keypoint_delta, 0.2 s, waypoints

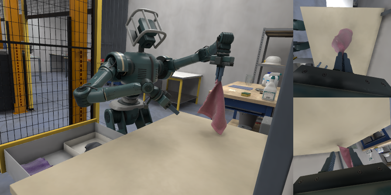R 172 283 929, 76 60 24, -23 -10 97, 44. L 398 106 992, -1 100 0, 65 0 -76, 4. Base. Camera 568, 2 24 97, 100 -8 0

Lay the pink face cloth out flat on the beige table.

R519513504516476506509484504 L501510500496501503503501497 B500500500
